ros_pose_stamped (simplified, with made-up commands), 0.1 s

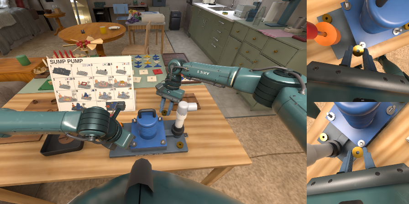R 494 -91 108, -27 21 -94, 59 81 1, 27. L 356 75 111, 28 -20 -94, -56 -83 1, 27. Base. Camera 111 -6 547, 71 -6 -70, -8 -100 0
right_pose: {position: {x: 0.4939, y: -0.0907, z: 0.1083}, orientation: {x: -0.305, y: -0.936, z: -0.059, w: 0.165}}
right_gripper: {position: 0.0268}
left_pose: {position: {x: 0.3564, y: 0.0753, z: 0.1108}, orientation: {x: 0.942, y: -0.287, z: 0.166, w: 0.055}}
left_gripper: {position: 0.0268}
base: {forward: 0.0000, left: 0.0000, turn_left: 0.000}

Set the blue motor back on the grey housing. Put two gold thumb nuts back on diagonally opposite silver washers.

right_pose: {position: {x: 0.4853, y: -0.0710, z: 0.1053}, orientation: {x: -0.317, y: -0.932, z: -0.061, w: 0.164}}
right_gripper: {position: 0.0180}
left_pose: {position: {x: 0.3600, y: 0.0570, z: 0.1058}, orientation: {x: 0.939, y: -0.297, z: 0.167, w: 0.058}}
left_gripper: {position: 0.0189}
base: {forward: 0.0002, left: -0.0001, turn_left: 0.000}
